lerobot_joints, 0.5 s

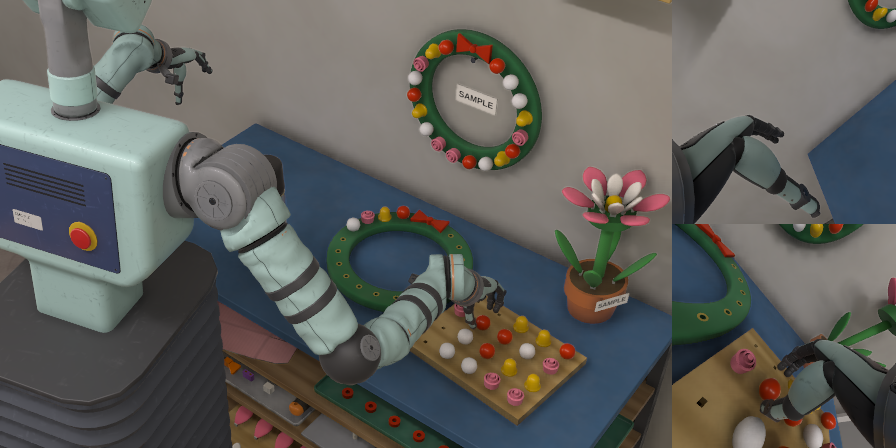R joints -7 39 9 90 33 -51 35, 392 -546 739, 7 -13 -99, 92 -39 11, 43, tips 13 11 104, 20 67 105, 5 67 105. L joints 36 17 -12 107 41 -96 47, 570 146 971, 25 -5 -97, -95 16 -26, 81, tips 13 10 103, 18 -89 104, 3 -90 105. Torso joints 272. Base. Camera -930 -814 2021, 72 31 -63, 39 -92 0
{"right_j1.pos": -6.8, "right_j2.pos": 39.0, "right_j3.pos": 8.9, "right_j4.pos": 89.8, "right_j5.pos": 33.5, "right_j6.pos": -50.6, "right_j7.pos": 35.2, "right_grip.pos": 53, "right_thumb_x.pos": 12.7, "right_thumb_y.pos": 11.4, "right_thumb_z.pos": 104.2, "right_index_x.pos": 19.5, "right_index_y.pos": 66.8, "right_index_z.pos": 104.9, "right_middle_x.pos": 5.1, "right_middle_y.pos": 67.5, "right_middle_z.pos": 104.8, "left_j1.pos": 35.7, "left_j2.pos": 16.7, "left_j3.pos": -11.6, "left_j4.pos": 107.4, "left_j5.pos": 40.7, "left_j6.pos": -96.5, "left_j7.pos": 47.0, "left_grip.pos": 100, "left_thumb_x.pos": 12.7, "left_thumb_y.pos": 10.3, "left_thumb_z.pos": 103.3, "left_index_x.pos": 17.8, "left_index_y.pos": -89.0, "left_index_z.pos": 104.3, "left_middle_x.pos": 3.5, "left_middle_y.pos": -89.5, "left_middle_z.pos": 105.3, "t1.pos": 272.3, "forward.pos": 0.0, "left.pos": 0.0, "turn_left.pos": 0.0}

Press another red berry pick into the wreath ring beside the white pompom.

{"right_j1.pos": -6.1, "right_j2.pos": 37.9, "right_j3.pos": 8.4, "right_j4.pos": 87.5, "right_j5.pos": 31.7, "right_j6.pos": -48.6, "right_j7.pos": 34.8, "right_grip.pos": 37, "right_thumb_x.pos": 12.8, "right_thumb_y.pos": 18.6, "right_thumb_z.pos": 104.2, "right_index_x.pos": 20.5, "right_index_y.pos": 59.0, "right_index_z.pos": 104.9, "right_middle_x.pos": 5.1, "right_middle_y.pos": 60.0, "right_middle_z.pos": 104.7, "left_j1.pos": 35.7, "left_j2.pos": 16.7, "left_j3.pos": -11.6, "left_j4.pos": 107.4, "left_j5.pos": 40.7, "left_j6.pos": -96.5, "left_j7.pos": 47.0, "left_grip.pos": 100, "left_thumb_x.pos": 12.7, "left_thumb_y.pos": 10.3, "left_thumb_z.pos": 103.3, "left_index_x.pos": 17.8, "left_index_y.pos": -89.0, "left_index_z.pos": 104.3, "left_middle_x.pos": 3.5, "left_middle_y.pos": -89.5, "left_middle_z.pos": 105.3, "t1.pos": 272.4, "forward.pos": -0.1, "left.pos": 0.0, "turn_left.pos": 0.0}
